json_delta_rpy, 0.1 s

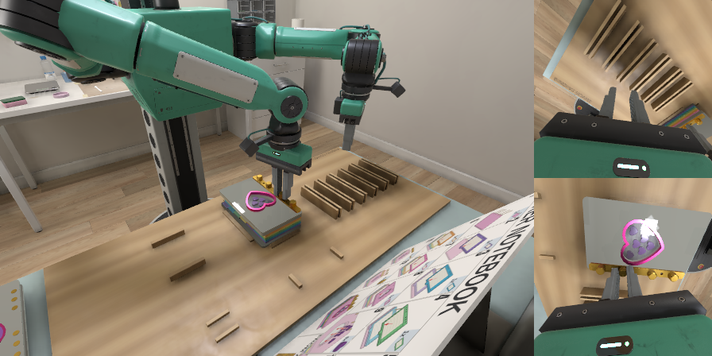R 604 -9 74, 0 0 -100, -96 -27 0, 13. L 592 221 121, 1 0 -100, 51 -86 1, 24. Base. Camera 996 -348 449, -67 50 -55, 60 80 0

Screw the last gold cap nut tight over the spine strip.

{"right": {"grip": 0.26}}
